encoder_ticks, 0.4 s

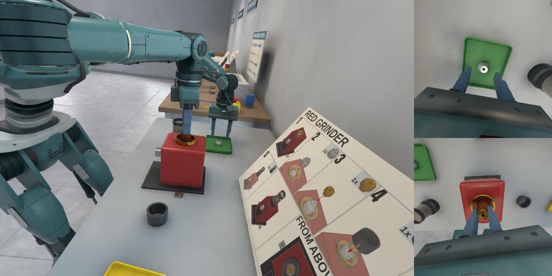R joints 96 17 -93 84 -84 89 -133, 488 -31 173, 1 0 -100, 34 -94 0, 21. L joints 97 31 -120 70 -75 67 131, 566 230 55, 1 0 -100, -99 -12 -1, 50. Torso joints 375. Base. Camera 624 -562 408, -12 89 -43, 98 19 11
3143,2240,989,3005,1088,3061,536,21,3149,2400,684,2847,1198,2812,3542,50,375,0,0,2048

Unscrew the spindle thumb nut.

3133,2240,1003,3003,1081,3070,193,34,3149,2400,684,2847,1198,2812,3542,50,375,0,0,2048
